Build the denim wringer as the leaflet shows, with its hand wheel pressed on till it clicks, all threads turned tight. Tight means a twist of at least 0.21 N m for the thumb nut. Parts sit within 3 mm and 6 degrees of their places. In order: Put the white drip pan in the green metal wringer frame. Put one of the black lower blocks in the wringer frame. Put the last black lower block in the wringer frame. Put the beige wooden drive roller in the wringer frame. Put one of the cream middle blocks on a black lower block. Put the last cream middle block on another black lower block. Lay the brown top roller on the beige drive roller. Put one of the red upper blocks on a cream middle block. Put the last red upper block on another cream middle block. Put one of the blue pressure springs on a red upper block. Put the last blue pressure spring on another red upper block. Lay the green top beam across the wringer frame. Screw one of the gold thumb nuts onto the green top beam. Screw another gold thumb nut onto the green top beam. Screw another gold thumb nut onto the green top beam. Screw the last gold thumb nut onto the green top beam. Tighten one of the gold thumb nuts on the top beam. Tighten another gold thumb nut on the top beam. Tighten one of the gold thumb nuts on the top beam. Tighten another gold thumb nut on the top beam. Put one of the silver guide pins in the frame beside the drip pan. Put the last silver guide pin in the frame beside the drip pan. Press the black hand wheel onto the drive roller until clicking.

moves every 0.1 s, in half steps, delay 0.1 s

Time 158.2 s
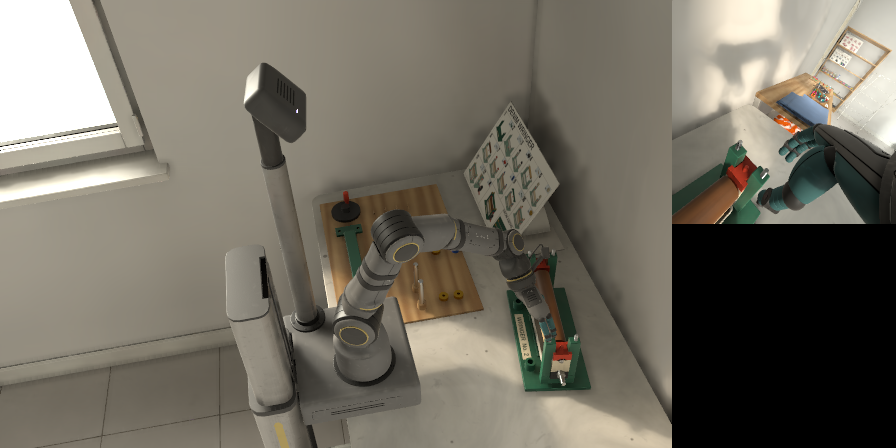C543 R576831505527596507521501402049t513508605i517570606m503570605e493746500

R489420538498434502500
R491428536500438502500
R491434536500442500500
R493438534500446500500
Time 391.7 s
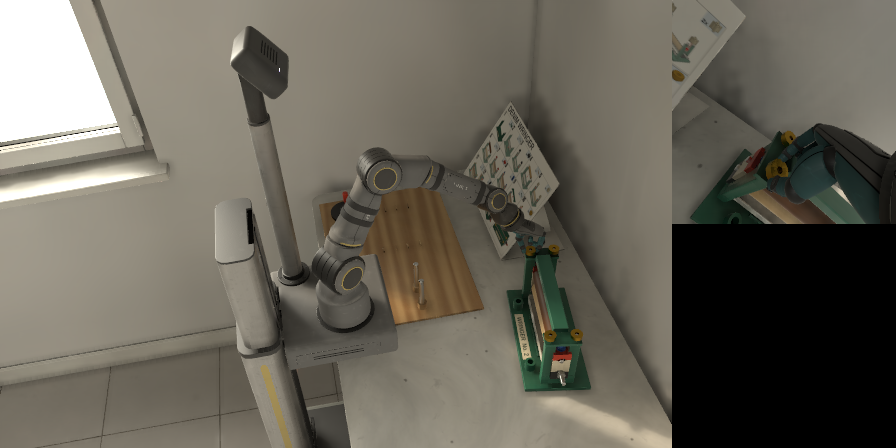C543 R582839572500600500599500485010t511524604i514555605m505538553e489753560

R500498494500520500500
R500498494500520500500
R500498494500520500500
R498498494500518500500
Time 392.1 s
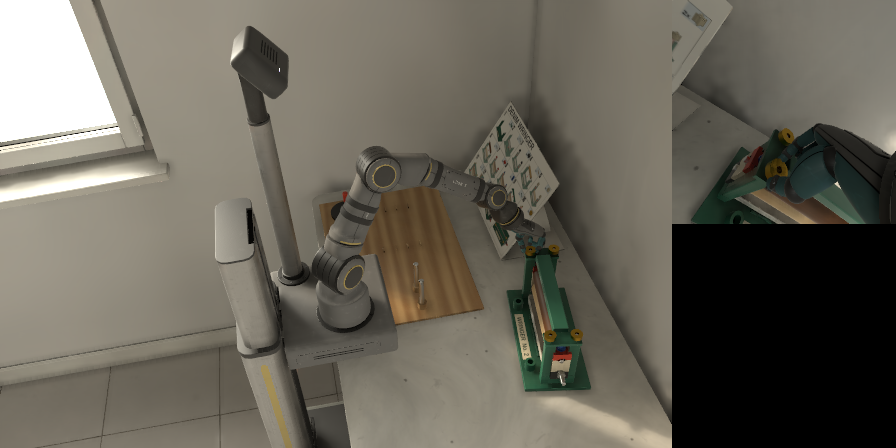C543 R582839572500600500597500476010t511524604i514555605m505538553e489754563

Rt515542474i508463478
hold
hold
R500498496500504500500
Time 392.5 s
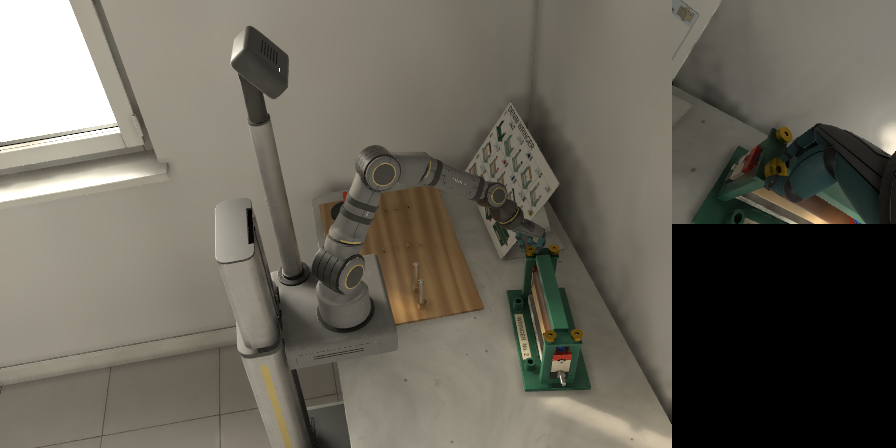C543 R582839572500600500596500471010t514524604i513555605m505538553e489754565

R500498498500500500500
Rt510542474i509464479
hold
hold
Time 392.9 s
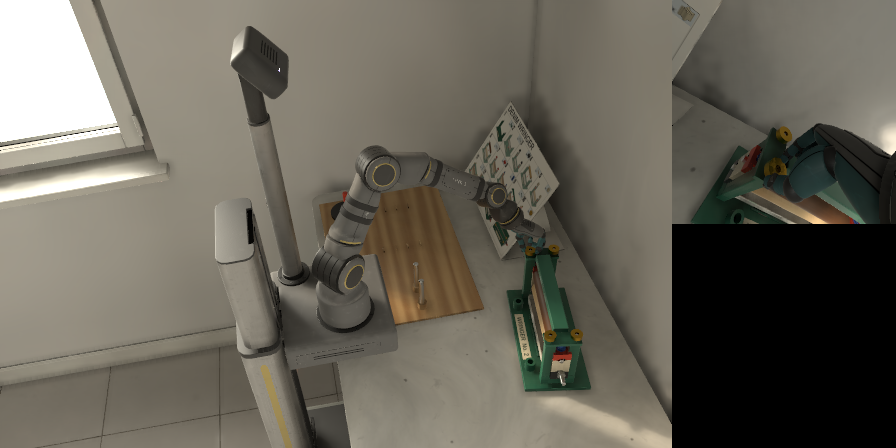C543 R582839572500600500596500472010t515524604i513555605m505538553e489754565

hold
Rt507526490i504478492
R500496498t500503500i500498500
R500494498t500499500i499501500
R500494500t501499500i499501500
R500490498t501499499i499501499
R500486500t501498499i500501499
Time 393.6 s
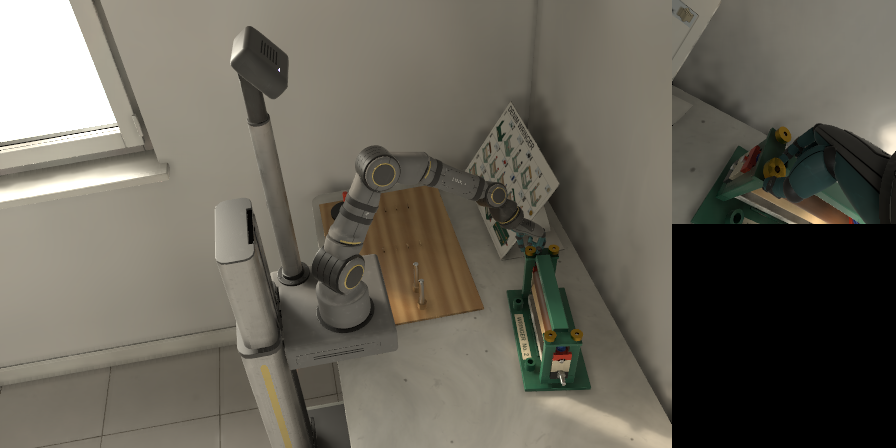C543 R582839572500600500596500471014t515521605i512558605m505537553e488754564

R500476498t500491499i500508499m500499503
R500468496t499489500i501512500m500500505
R502464486500496500500t498492501i500508501m500500505
R507466472500492500500t498497501i500502501m500500505
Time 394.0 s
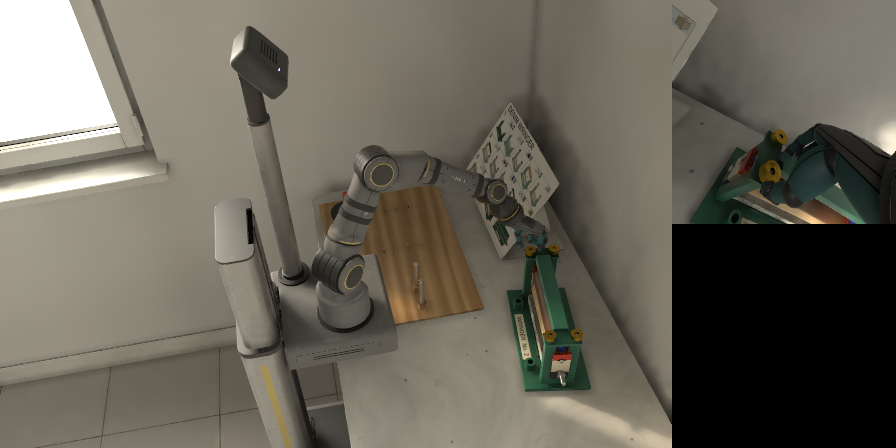C543 R582836572500600500596500471020t515517604i512562605m505537554e487753564

R513472448500488500500m500500504
R518474428500486500500t499501500m500500504
R522476411500484500500
R527476401500482500500
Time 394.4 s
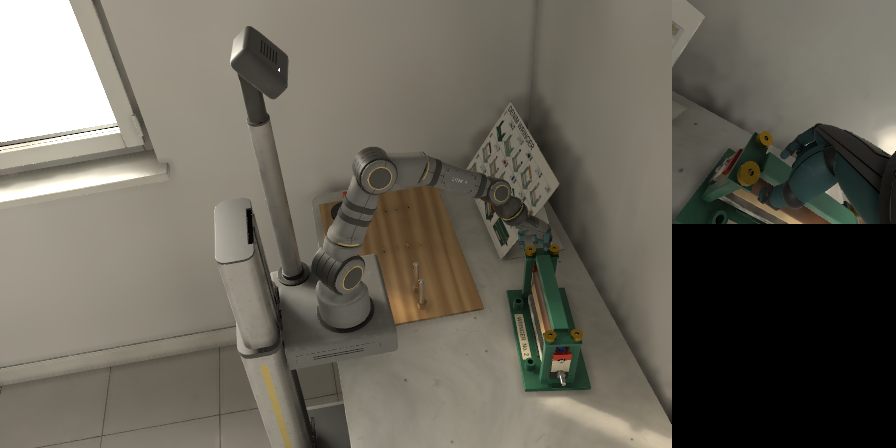C543 R583831567501600500597500475028t513511605i512567606m505537560e487751558

R527478397500480500500
R527482397500478500500
R525484399500478500500
R521488400500478500500
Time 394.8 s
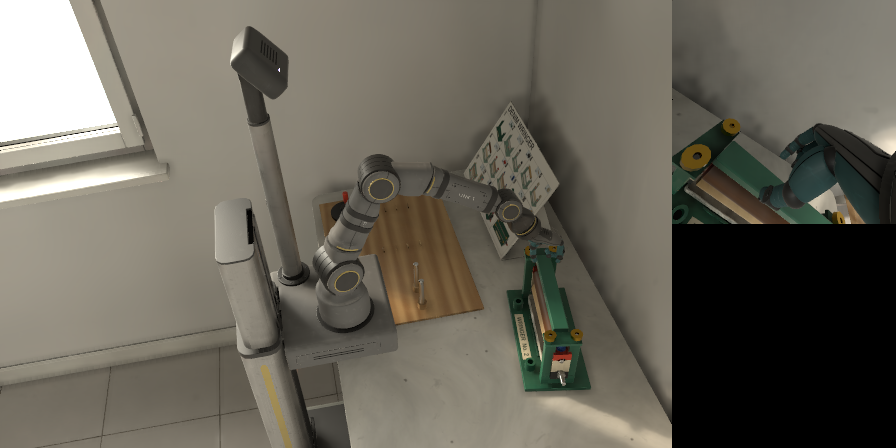C543 R588827550500600500599500486027t513512605i513567606m505537562e489750549

R515492402500476500500
R507496402500476500500
R499502400500474500500
R489508398500474500500
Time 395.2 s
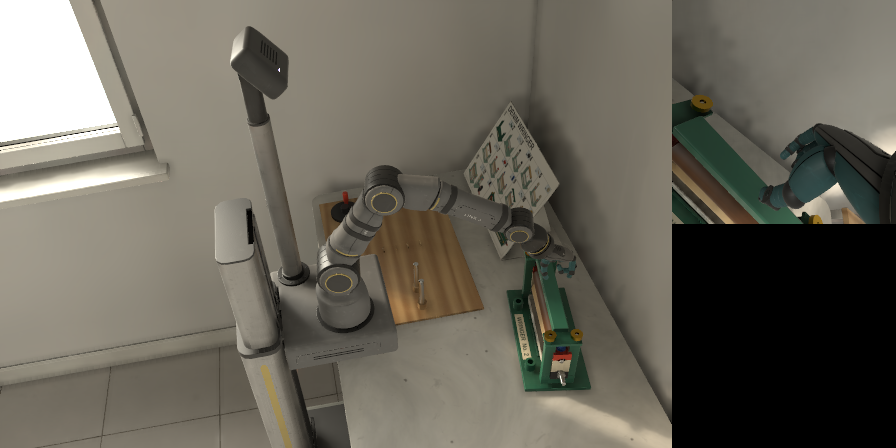C543 R590826534500600500600500499027t513512605i512567606m505537562e491751539

R475514395500472500500
R465520393500472500500
R455526397500472500500
R452530403500476500500
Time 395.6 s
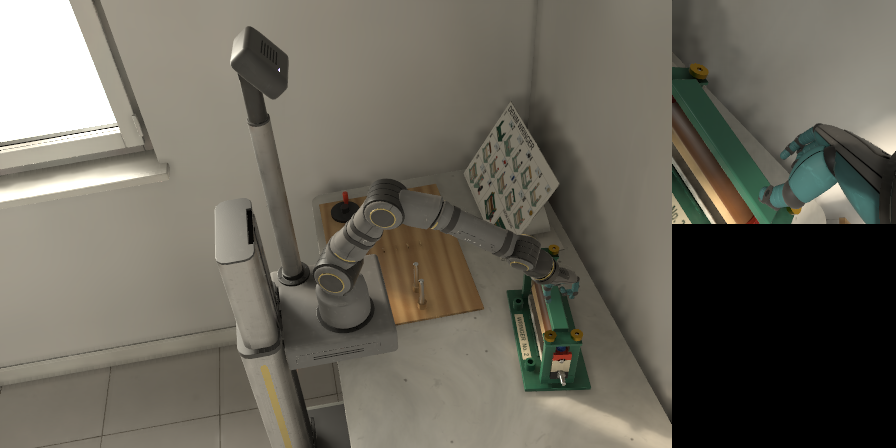C543 R588827520500600500599500512027t513512605i512567606m505537562e491752529

R458532421500478500500
R467530443500484500500
R481522467500488500500
hold
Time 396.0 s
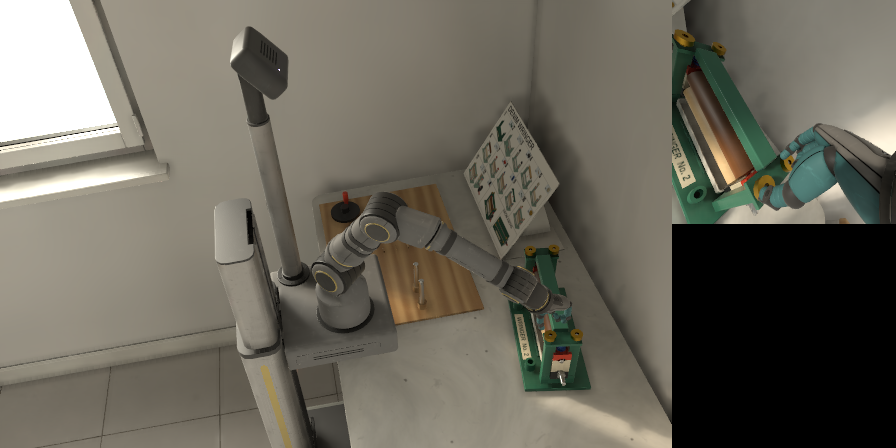C543 R580833504500600500596500526027t513512605i512567606m505537562e490753521

hold
hold
hold
R500510500t500503500i500497500
R500520500t500505500i500495500
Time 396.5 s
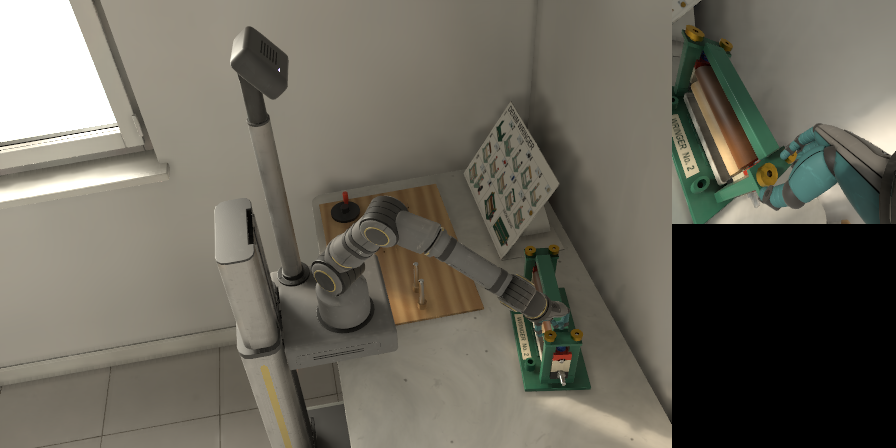C543 R579834502500600500596500529027t513512605i512567606m505537562e490754519

R502528500i500495500
R502528500t500505500i500494500
R502520500t500505500i500494500
Rt500505500i500494500
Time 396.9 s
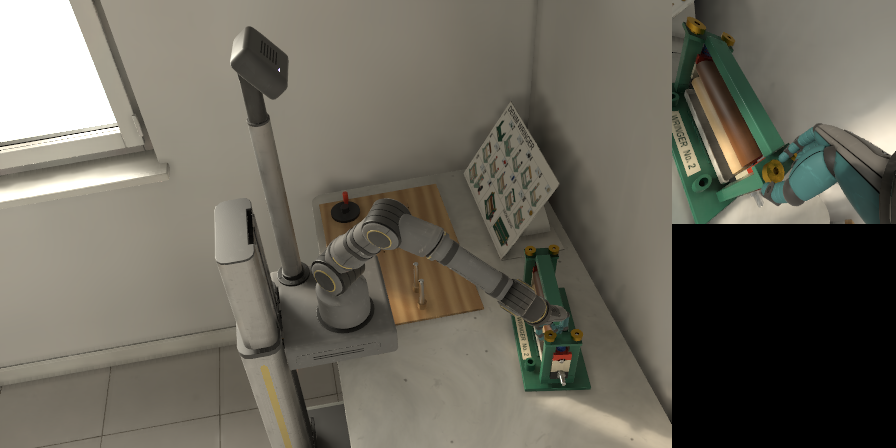C543 R579838502500600500596500529019t513517605i513561606m505537562e491755518

R500504500t500505500i500494500
Rt500505500i500499500
Rt500509497i501490497
Rt502525490i504474489m500500498
Rt505538480i508461478m500500497
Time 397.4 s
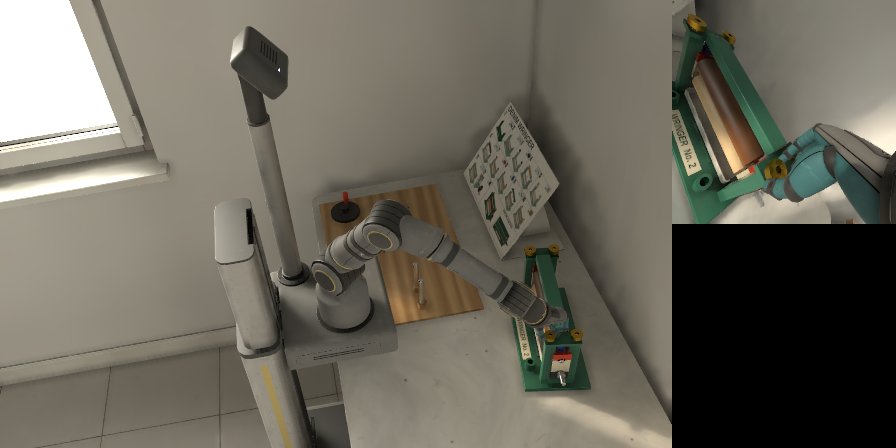C543 R579839502500600500596500529013t513521605i512558606m505537562e491755518

Rt505540478i505459475
Ri499463476m500500497
R502498492498504500500i504464477
R504498490498512498500m500500497
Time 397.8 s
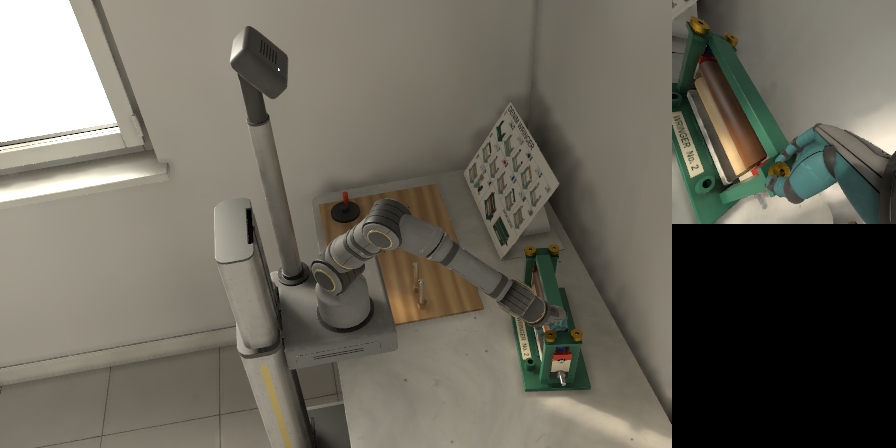C543 R579839503500600501596500529007t514525604i515553605m505537559e491755518

R504498490498522498500
R504498490500522498500
Rt506537478m500500498
hold
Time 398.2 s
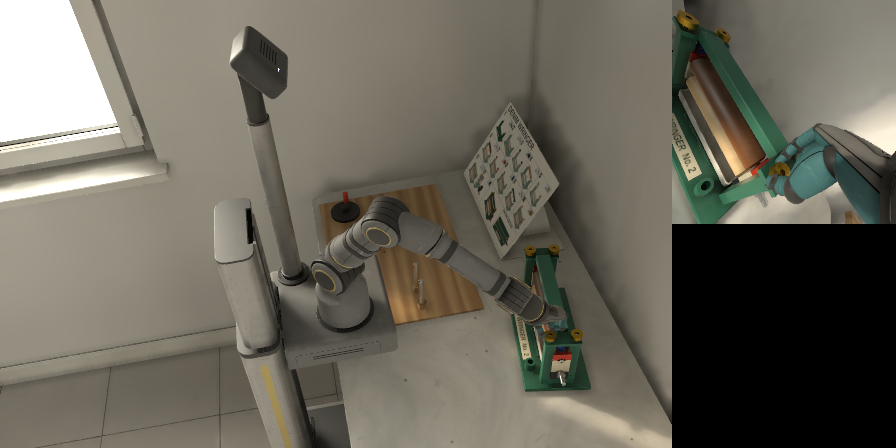C543 R579839504500600501598500522007t513525604i515553605m505537556e491754519

R502498488
R502498488498502500500m500500498
hold
hold
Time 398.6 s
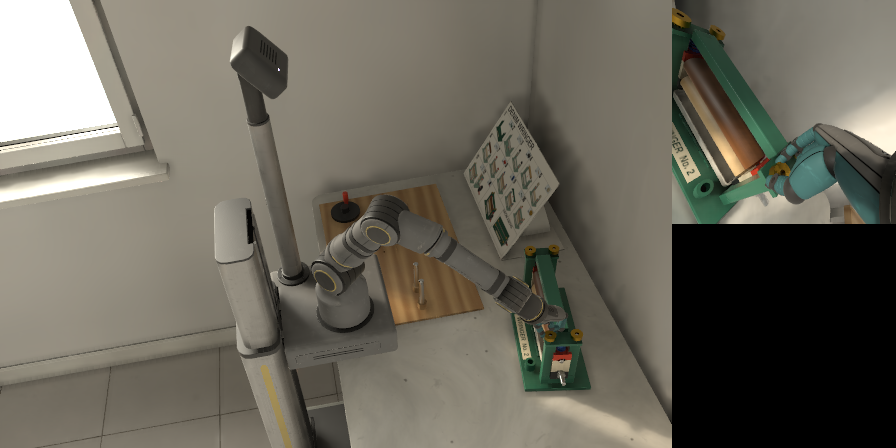C543 R579839504500600501598500519007t514525603i515552605m505537554e490754520

hold
R502500498500500500500
hold
hold
hold
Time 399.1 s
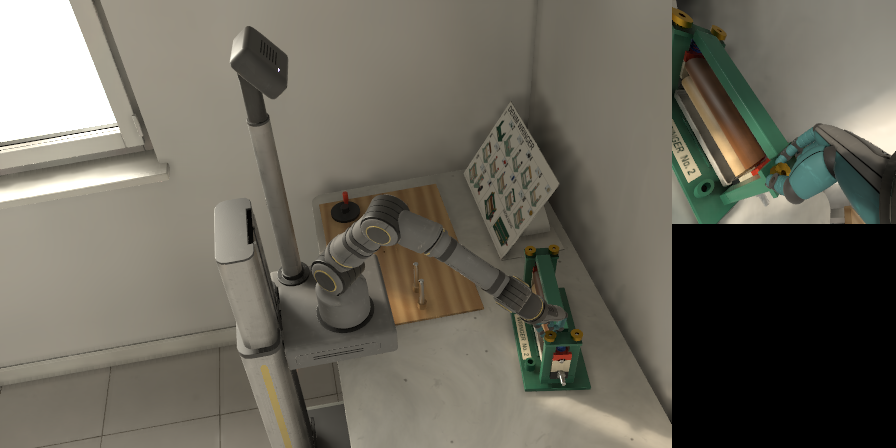C543 R579840504500600501598500520007t514525603i515552604m505537553e490754520

R502500498500500500500
hold
hold
hold
Rt501528483i506469479m500501499
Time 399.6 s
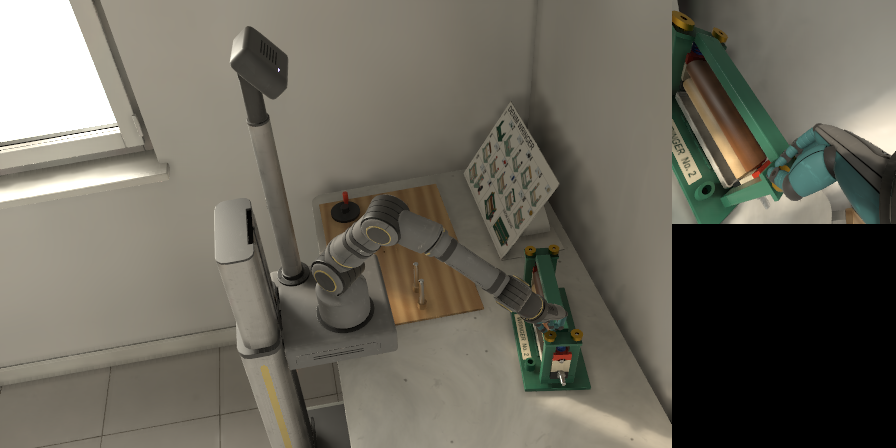C543 R579840505500600501598500520000t520541597i514546603m505537553e490754520

Rt497515490
Rt496510494
Rt497509494i505474482
R494498484498508500500t496499500i503484491m500499502
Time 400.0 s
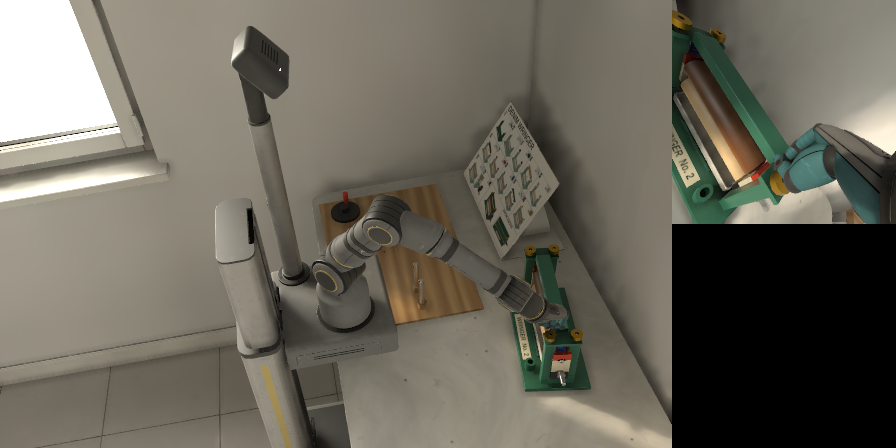C543 R580840505500600502598499520000t522547595i515545602m505538552e491754520

R495496478496512500500t494482506i499505501m500499504
R495496476496518500500t493470508i498519503m500499508
R497496478498520502500t493471507i497520503m500499505
R496500482498522502500t491470507i498518502m500500503
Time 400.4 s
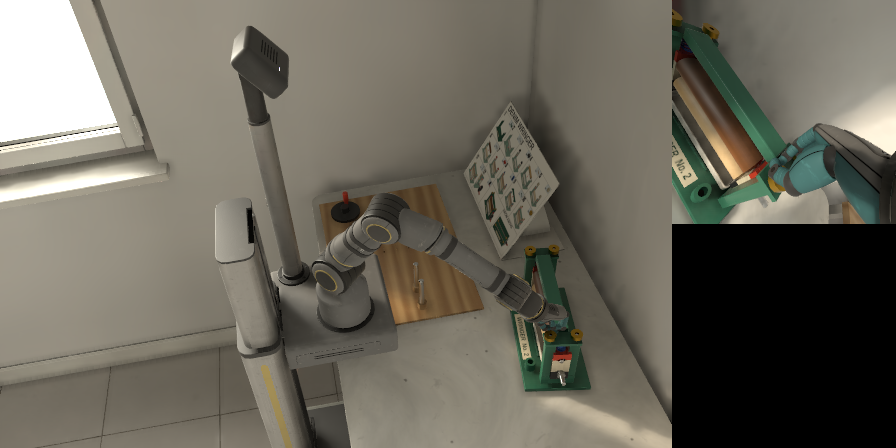C543 R580839504501600501599499515000t523537598i513556605m505537558e490754521

R496506486500524502500t487470506i499506501m500500502
R498508492500526500500t486473504i501499500m500500503
R502500500500526500500t495495501i501497500
R500498502498520500500t500506500i501497499
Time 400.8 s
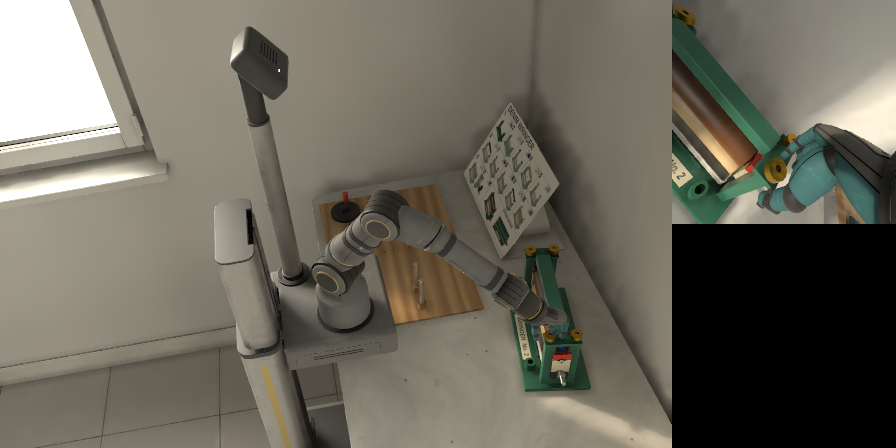C543 R579839502500600501600500501033t511505604i512566606m505536561e490753523

Rt502510500
hold
R500500498500502500500
hold
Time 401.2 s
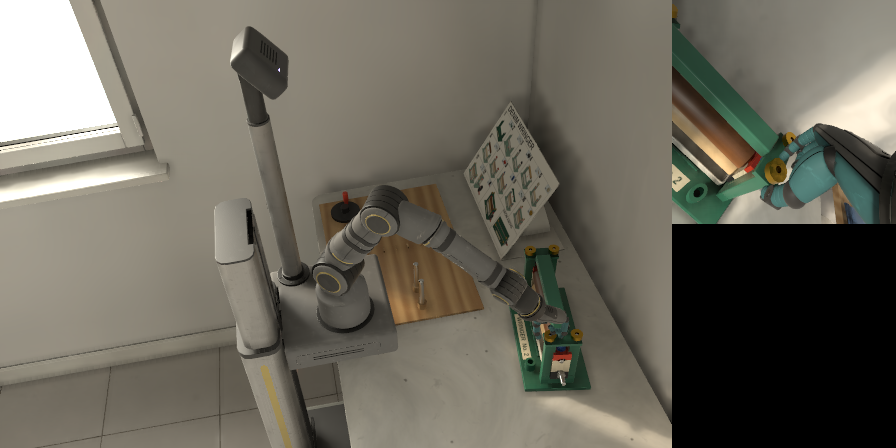C543 R579839502500600500600500494023t512514604i513563605m505536562e490752525

Rt501499500i500499500
Rt501504500i500495500
R500500500500502500500
R500500500500504500500t500505500i500495500
Rt500504500i500495500
R502500500500504500500t500504500i500495500
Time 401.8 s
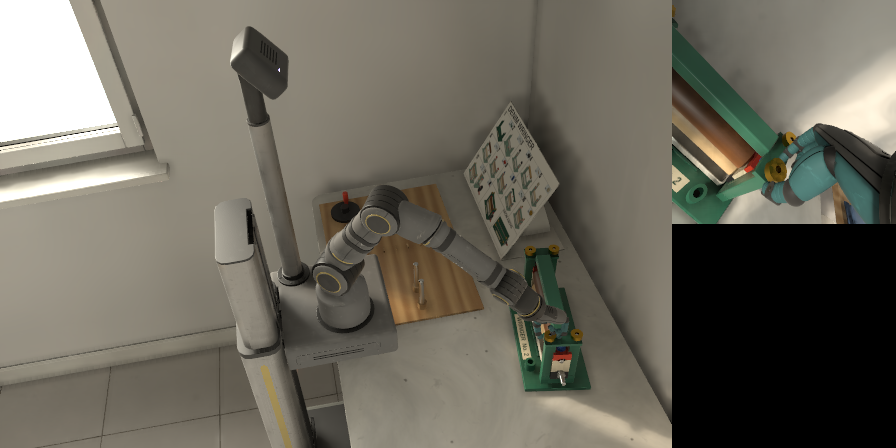C543 R579839502500600500600500493017t513518605i513559605m505536562e490752526

Rt500504500i500499500
R500500500t500505500
R500500500500502500500t500509498i501489497
Rt502525491i504473489m500500498
R500500500500502500500t505537481i508461478m500500497
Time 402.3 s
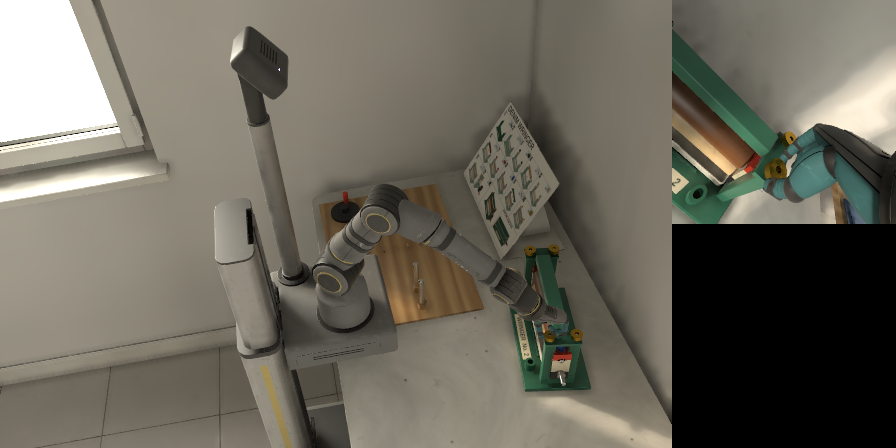C543 R579839502500600500600500491012t513522605i513557606m505536562e490752526

R500500500500506500500t505540478i508460475
R500498500500512500500t505540477i508460474m500500497
R500498500500514500500
Rm500500497
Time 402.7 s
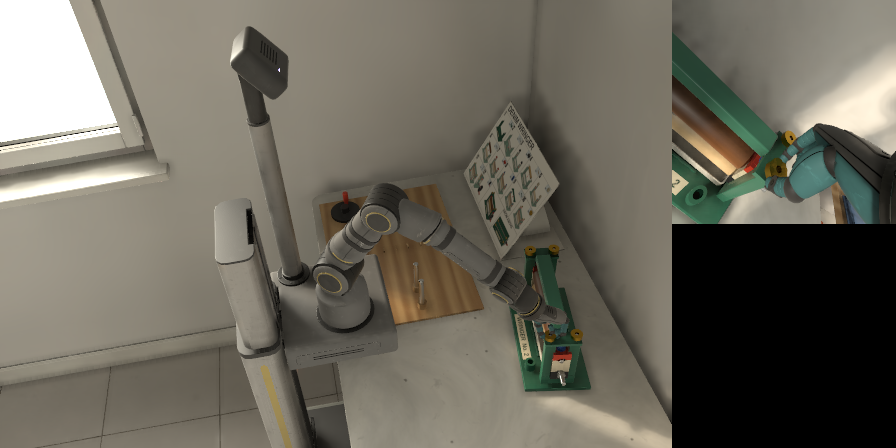C543 R579839502500600500599500488009t513524604i513555605m506536559e491752527

Rt506539478
hold
Rm500500498
hold
R500498500500504500500
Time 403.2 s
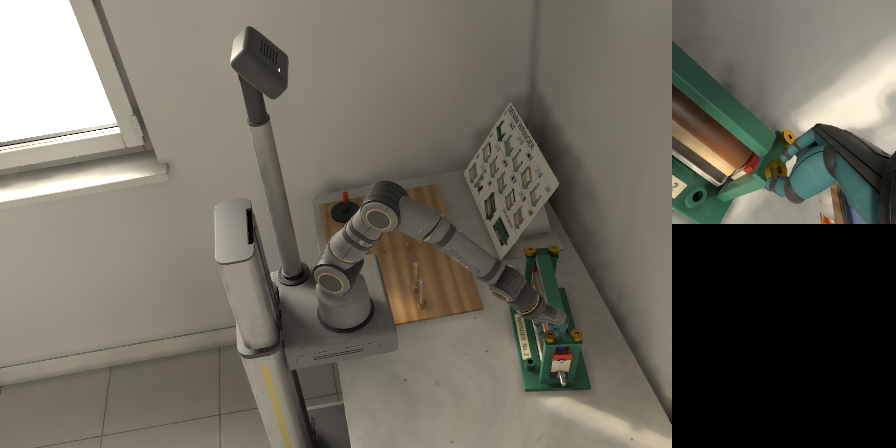C543 R579839502500600500599500484009t512524604i513555605m506537555e491752528

R500498500500512500500m500501498
R500500500500520500500
R500500500500528500500
R500500500500530500500
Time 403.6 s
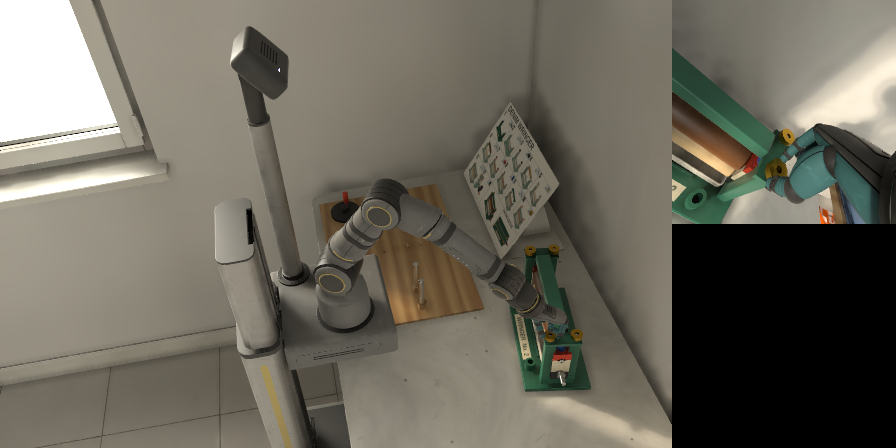C543 R579839502500600500597500478010t512524604i513555605m506537553e491752530

R500500500500532500500
R500500500500532500500
R500498500500532500500
R500498500500532502500
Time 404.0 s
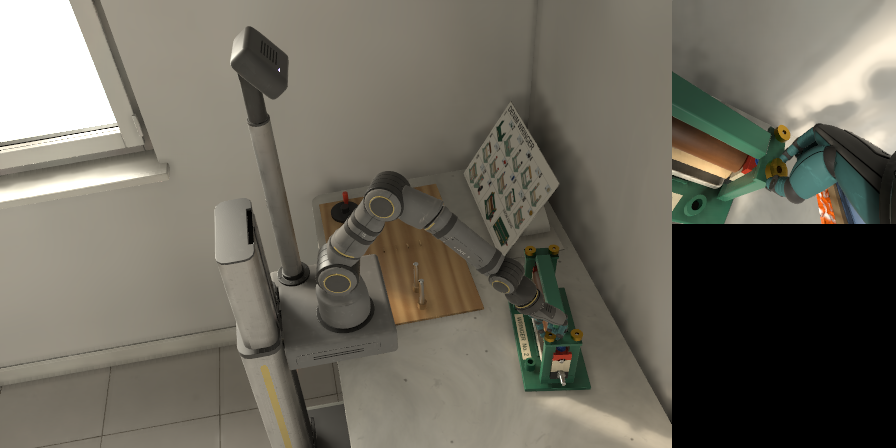C543 R579839502501600500593500463010t512524604i513555605m506537553e493752536

R500500498500532502500
R500500498500532500500
R500498498500532500500
R500498500498532500500t508539477
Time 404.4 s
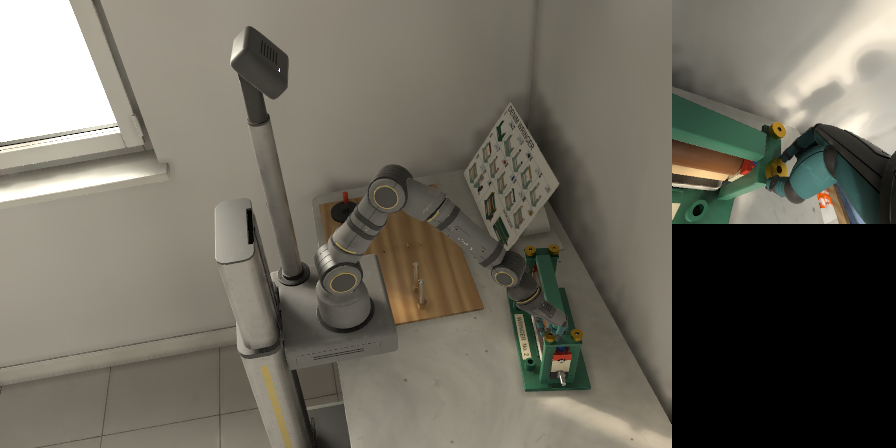C543 R579839502500600501584500445010t512524604i513555605m506537553e495753544

R500498500498534500500
R500498500500534500500
R500498498500532500500
R500498498500530500500
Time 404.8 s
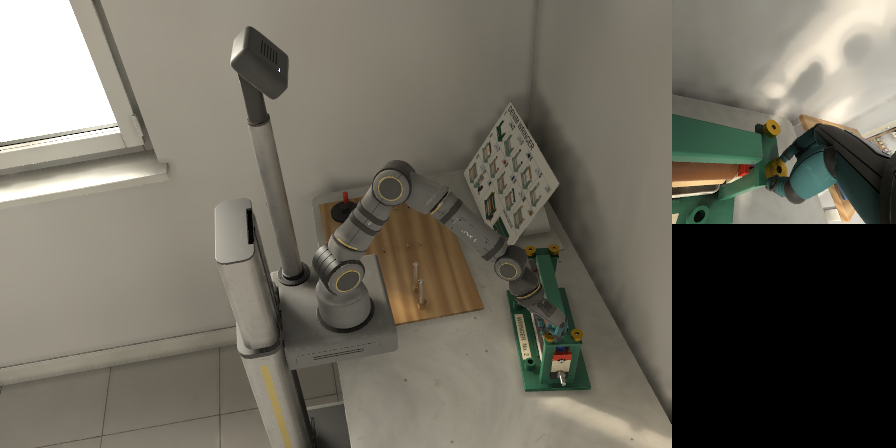C543 R579839502500600500572500431010t512524604i513555605m506537553e497756552

R500498500500524500500
R500498500500520500500
R498498498500514500500
R498498498500512500500
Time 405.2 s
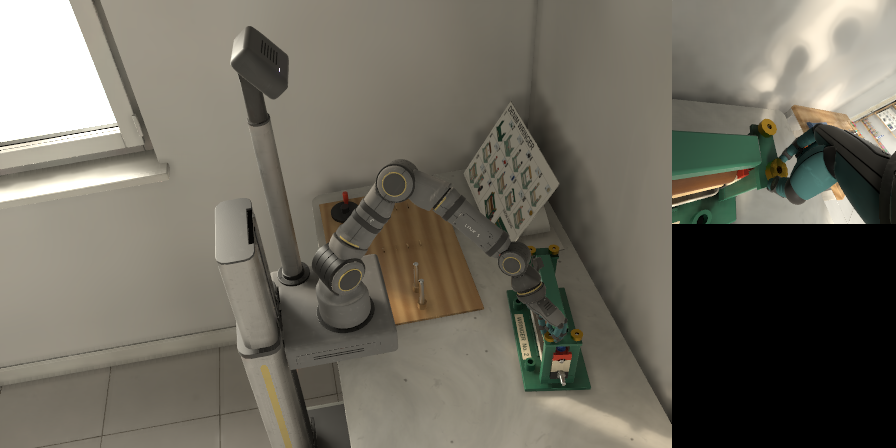C543 R579839502501600500563500422009t510524604i513555605m506537553e499759557

R498498498500512500500
R498498498500510502500
R498498498500508502500
Rt511539478i508460475
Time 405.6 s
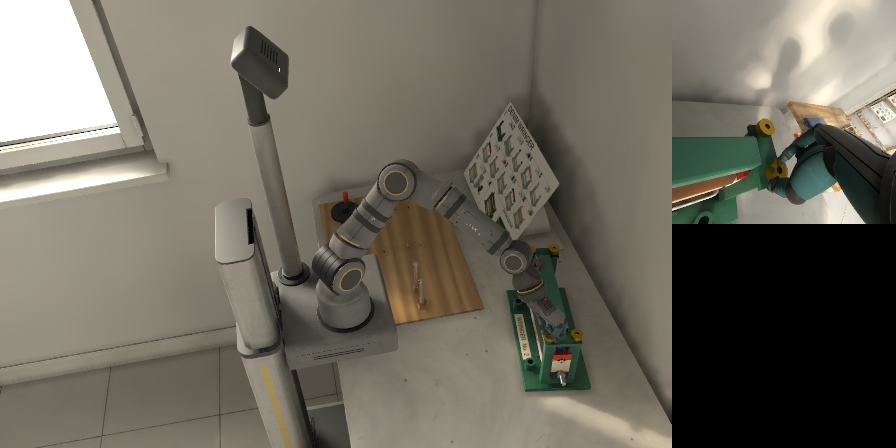C543 R579839502501600500558500419009t509524604i514555605m506537553e500760559

R498498498
Rt512539477
hold
Rt511539478i507461476
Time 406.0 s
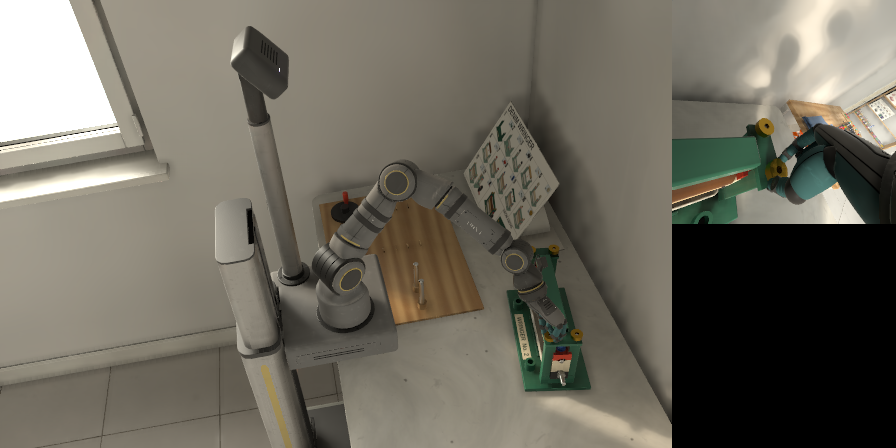C543 R579839502500600500557500418010t511524604i514555605m506537553e501761560

Rt505520493i502479492
R500496498t499500500i500500501
R498492498t499499500i501501500
R498488498t500499500i502502500
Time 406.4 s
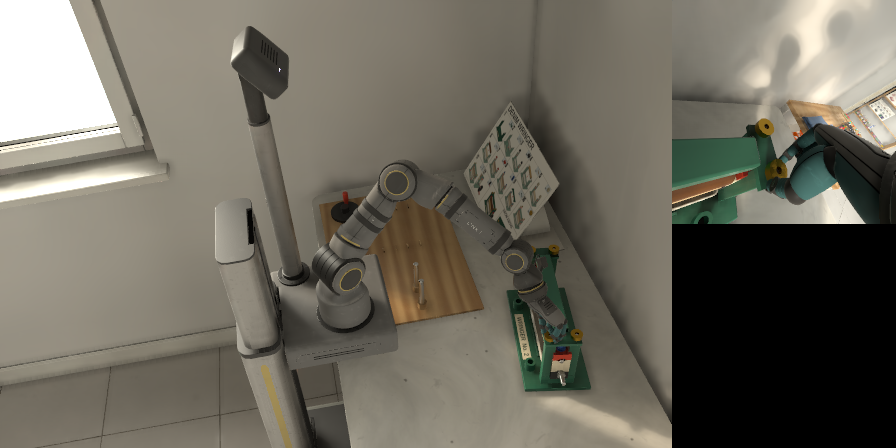C543 R579839502500600500557500418012t510522604i513557606m506537553e501761560

R498484498t500499499i501501499
R500484500t500498500i500503500
R500488500500478500500t501491500i499509500m500499504
R500496500500444500500t502490500i499509500m500499506
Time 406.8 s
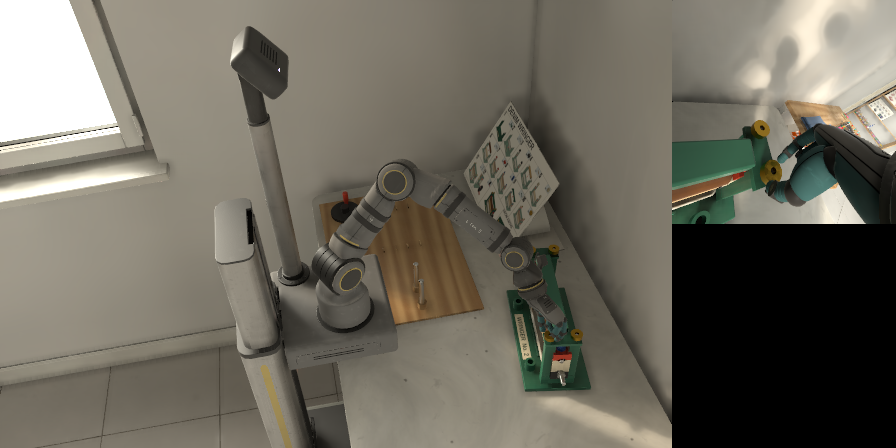C543 R579837502500600500557500418016t510520604i514559605m506537553e500760559

R500500500502414500500t502493500i499506500m500499506
R500498498500402500500m500500505
R502494500500398498500m500500504
R502490500500398498500e465484379
